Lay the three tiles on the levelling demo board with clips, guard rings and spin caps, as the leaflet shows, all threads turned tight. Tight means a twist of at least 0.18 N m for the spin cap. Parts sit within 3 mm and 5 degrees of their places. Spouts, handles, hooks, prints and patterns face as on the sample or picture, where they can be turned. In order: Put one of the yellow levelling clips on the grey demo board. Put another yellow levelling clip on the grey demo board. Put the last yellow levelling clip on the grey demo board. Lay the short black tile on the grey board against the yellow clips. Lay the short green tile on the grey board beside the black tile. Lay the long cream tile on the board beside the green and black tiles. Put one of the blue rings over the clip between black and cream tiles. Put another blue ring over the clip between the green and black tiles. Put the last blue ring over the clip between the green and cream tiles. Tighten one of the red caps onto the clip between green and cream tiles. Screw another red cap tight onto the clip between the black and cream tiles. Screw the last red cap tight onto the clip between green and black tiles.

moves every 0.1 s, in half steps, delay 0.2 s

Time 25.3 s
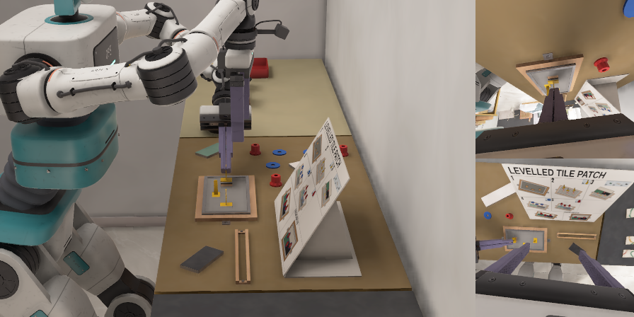C522 R502641641500600500492500400128e472592575 L493688692501561421600500502001e443619795

L501514498507500494500
L498512499
L497508497
L495504496
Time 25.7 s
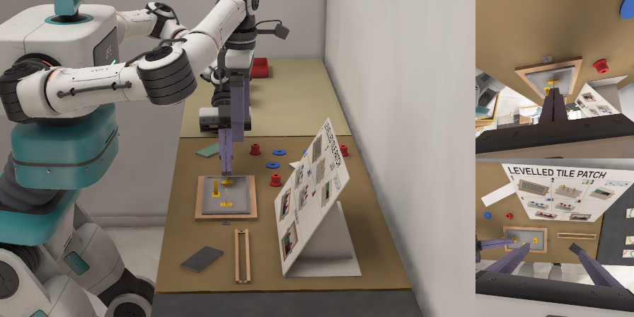C522 R502641641500600500492500400128e472592575 L493690692503565424600497502001e443619795

L497502497499500502500
L498502499496500505500
L502502501492500503500
L502502501492500503500
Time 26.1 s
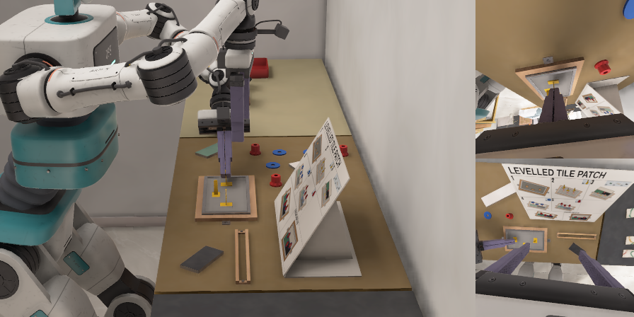C522 R502641641500600500492500400128e472592575 L493691692504565424600497502001e444619795

L502502501
hold
hold
L500500500500500500514
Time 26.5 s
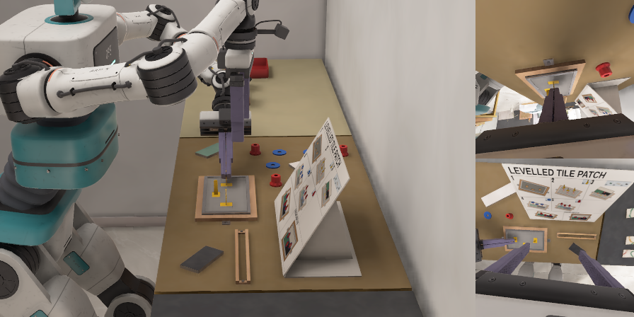C522 R502641641500600500492500400128e472592575 L493691692502561421600500502001e443620795

hold
hold
hold
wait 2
R500502500500502500460
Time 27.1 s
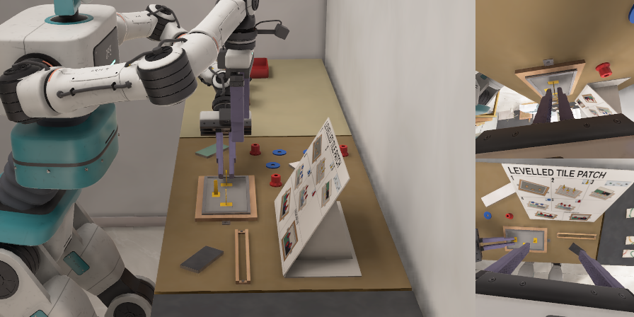C522 R502641641500600500492500400128e472592575 L493691692502562421600500502015e443620795

R497506497500508500460 L500490500
R495514491500516500460e492494486 L499478504502500501540
R489526483500532500460e488496476 L497468518509506499540
R487536473500546500460 L492468538517514500540
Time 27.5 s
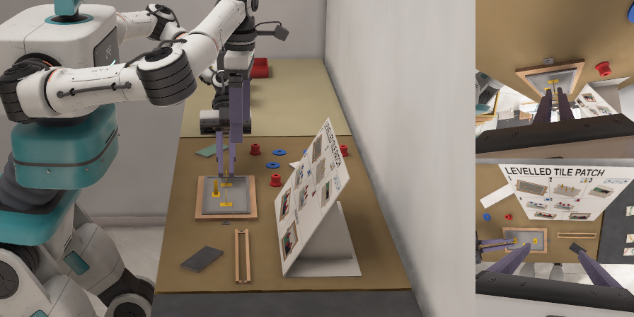C522 R502642640500600500487500401113e472592574 L493690692502562421600500502015e443620795

R482546469500556500475 L484478567529524498540
R481550467500562500500 L479492593540532496540
R481550467500564500500 L477498607546536492519
R481550467500564500500 L475498613549538489500e491476505
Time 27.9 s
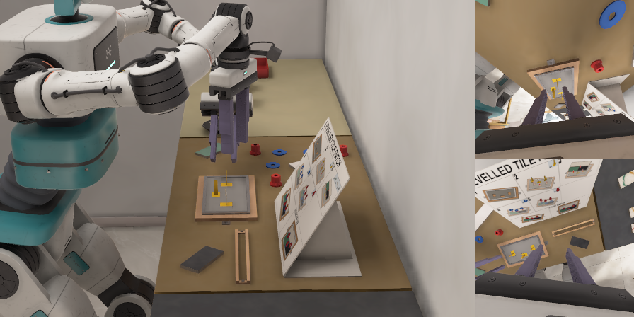C522 R499651635500600500453500412060e469593568 L490684704493574433599499489051e441615796

R481552467500562500500 L474498615548540487500
R481550467500562500500 L474498615547540484500
R480550469499564502500 L475500613544538481500
R481550467500564500500 L478498605540536479500
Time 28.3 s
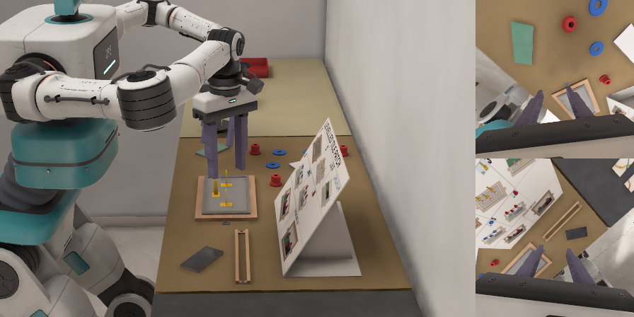C522 R494662627501600500417500444060e465598560 L485684728487593466592499461060e437611798

R479550466500564500500 L480500589535530482500
R479550466500564500500 L484502567526524484500
R481550467500562500500e473514470 L490510541514514491500
R483550467500562500500 L495516519508506497500
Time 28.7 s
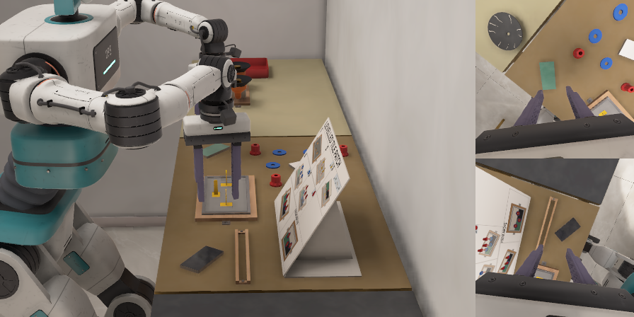C522 R490673620500600500401500489060e460603552 L481683749497600495580499440059e427610801

R483548467500562500500 L498512506
R482546469500558500500
R485542477500546500500
R491534486500530500500
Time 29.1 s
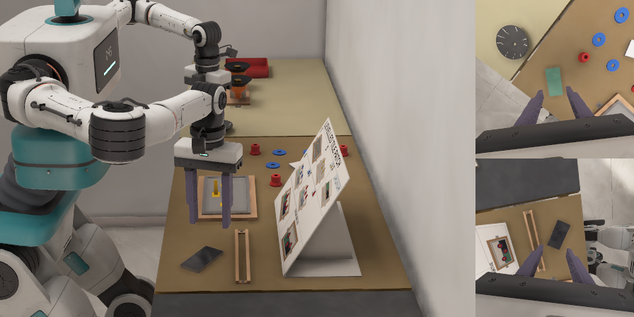C522 R486684613500600500407500536060e454607546 L480686753500600500577500436059e423610801

R497522492500514500500
R499512497
R500506500
hold
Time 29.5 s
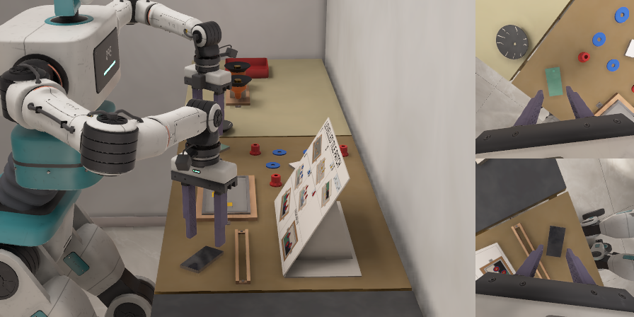C522 R484690610500600500415500553060e451611544 L480686753500600500577500436059e423610801

hold
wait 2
R500506500
R500514500
R500526500
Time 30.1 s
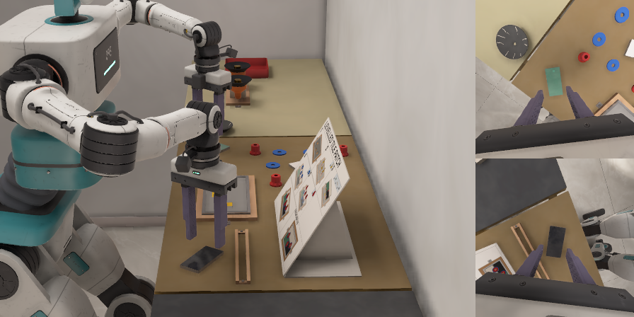C522 R484691610500600500415500553060e451611544 L480686753500600500577500436059e423610801

R500532500
R500526500
R498520499
R500514500
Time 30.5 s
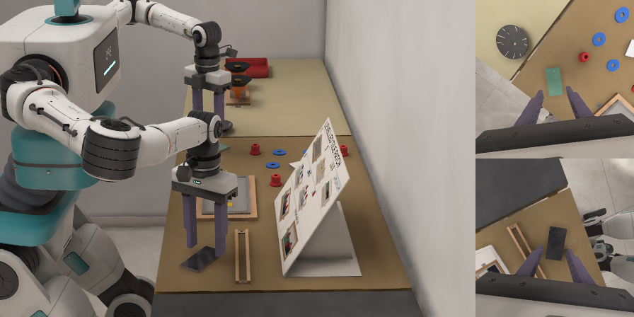C522 R484697610500600500415500553060e451614544 L480686753500600500577500436059e423610801

R500510500
R500506500
hold
hold
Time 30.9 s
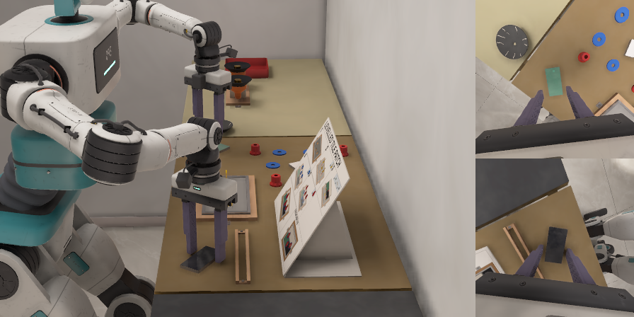C522 R484699610500600500415500553060e451615544 L480686753500600500577500436059e423610801

R500500500500500500478
hold
hold
hold
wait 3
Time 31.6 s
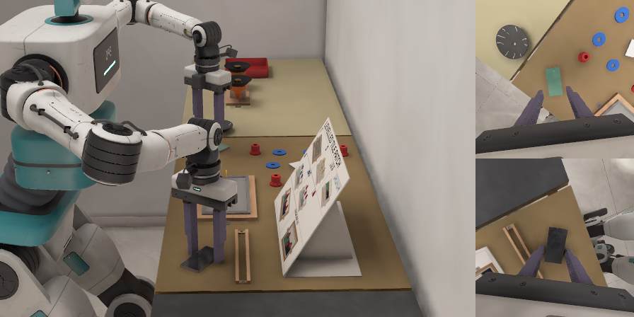C522 R484700610500600500415500553054e451615544 L480686753500600500577500436059e423610801

hold
R500490500500500500490
R499478504
R495468517500496500500
R492462538500490500500
R484468567499482502500e546484542
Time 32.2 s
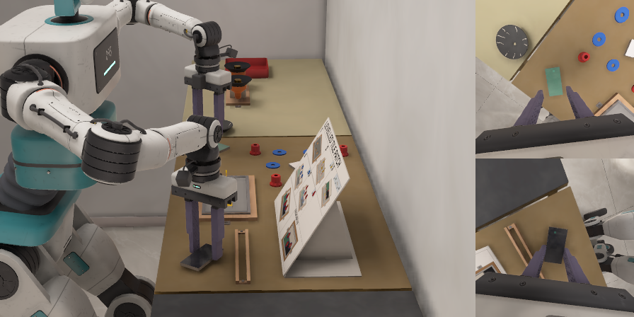C522 R484698610500600500415500553045e451615544 L480686753500600500577500436059e423610801

R479478593499474502500e563486563
R474482604500472500500 L500502500
R474482606500472500500
R476480605502470501500
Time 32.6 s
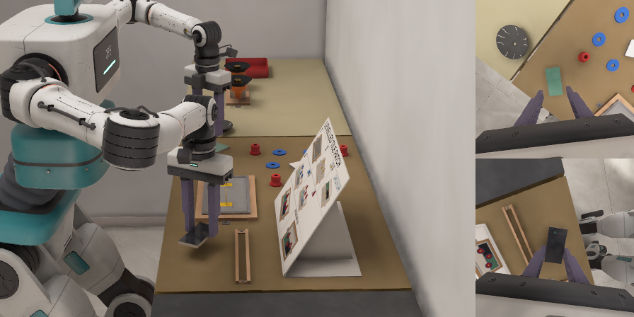C522 R481691621500600500410500544045e461612553 L480685753500600500577500436059e423609801

R481480604502472501500
R498482604503472499500
R518484602501472498500
R537484587500476500500
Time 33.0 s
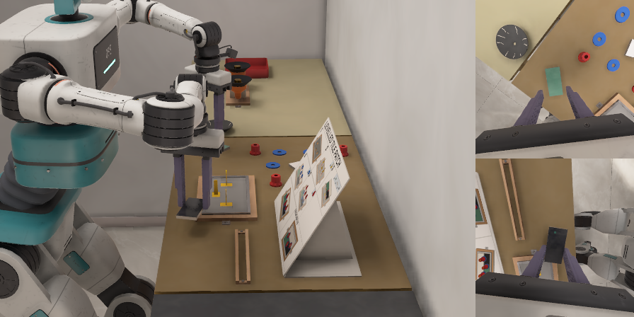C522 R476687647499600499402500520045e473611573 L480686753500600500577500436059e423609801

R545488571502482501500
R540494550503488499500
R529500531501492498500
R516506515501494498500
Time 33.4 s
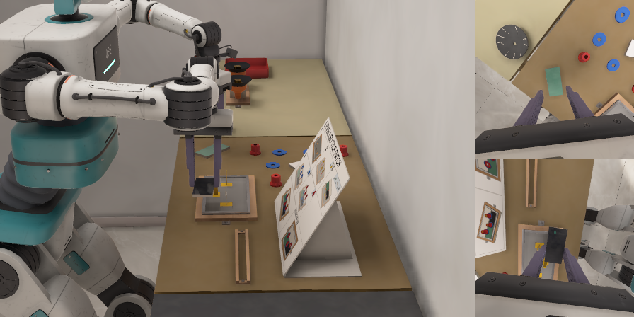C522 R481684665499600499400499504045e479610592 L480686753500600500577500436059e423609801

R505508504
hold
hold
R500500500
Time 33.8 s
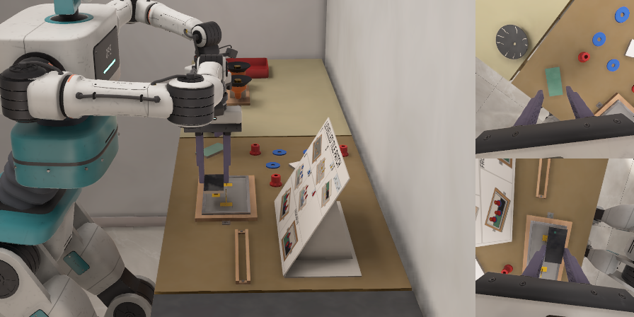C522 R486685671500600500400500498045e480611597 L480686753500600500577500436059e423609801

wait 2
R500508500
R500518500501502498500
R501528503
R503532503
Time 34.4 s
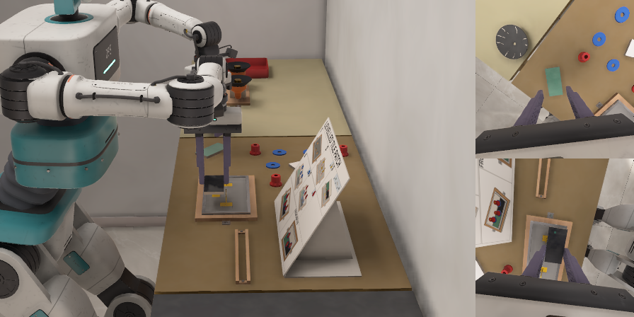C522 R486686671500600500400500498045e480612596 L480686753500600500577500436059e423609801

R503530503
R503524503
R502516501
R502510501
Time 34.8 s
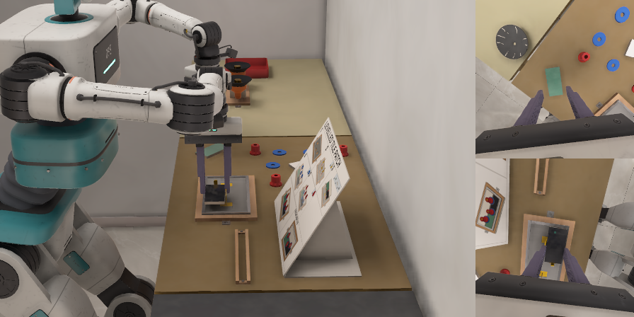C522 R487692672501600500400501499045e479615597 L480686753500600500577500436059e423609801

R502506501
R500506500
R498508499
R500508500
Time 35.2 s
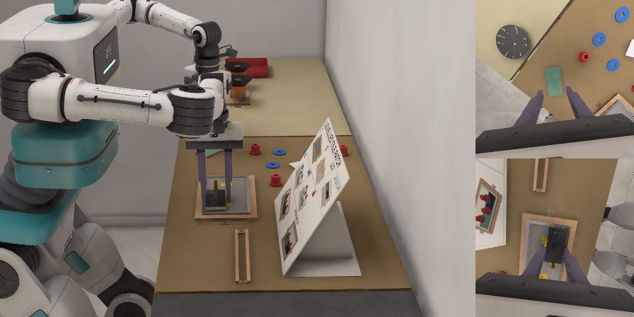C522 R487695672501600500400501499045e479616598 L480686753500600500577500436059e423609801

R500504500
hold
hold
R500502500500500500510
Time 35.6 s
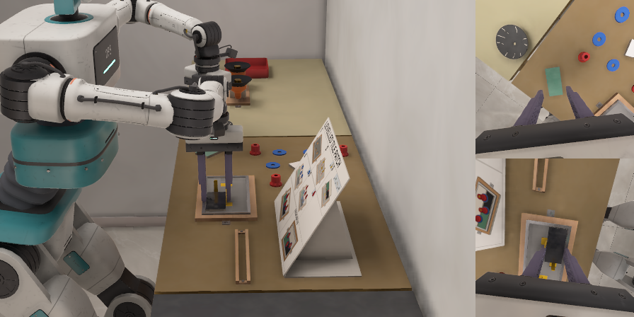C522 R487696672501600500400501499045e479617598 L480686753500600500577500436059e423609801

R500502500500500500506
hold
hold
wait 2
R500496500 L500506500
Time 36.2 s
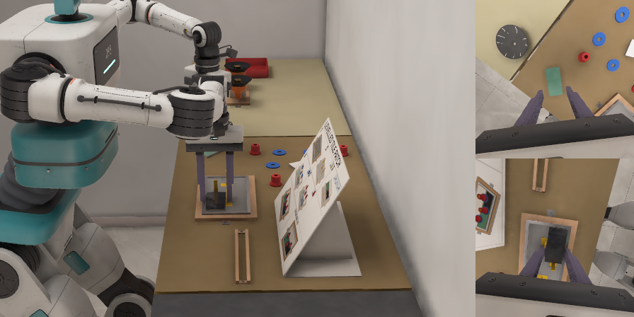C522 R487696672501600500400501499051e479617598 L480686753500600500577500436059e423609801

R498486499 L500518500501502498500
R500466500 L500532500
R499444497500498500500 L500544500500500500500
R494434478500488500500 L500546500
R482436448500472500500 L500538500
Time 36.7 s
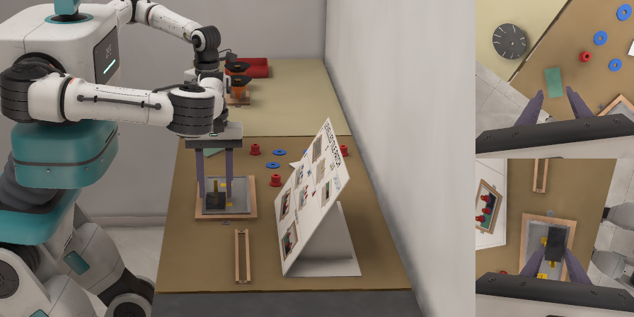C522 R487694672501600500400501498051e479615597 L480688753500600500576500435059e424610801

R471452420500458500500 L500528500
R466472405499450502500 L500520500
R463484397497446501500 L500512500500500500478
R462488395497446501500e458484400
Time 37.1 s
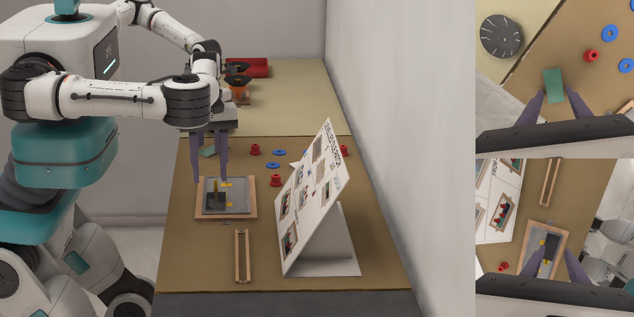C522 R483680661501600501402502479051e478608586 L480698753500600500577500436059e426611801

R462488395499444502500
R462488395499444502500
R461488397497446501500
R462488399497446501500
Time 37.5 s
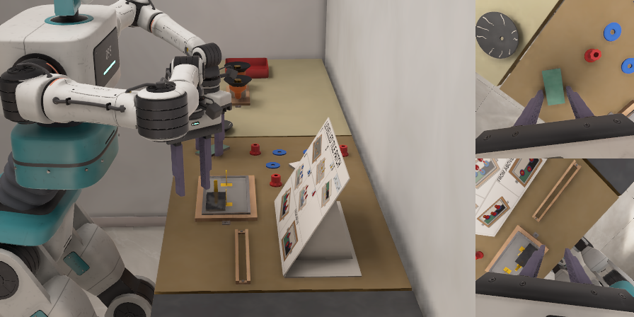C522 R475677639501600501419501442051e468605563 L480700753500600500577500436058e426612801

R467490410497452501500
R472494423497460503500
R482500448499472504500 L500500500500500500490
R491510473499486502500
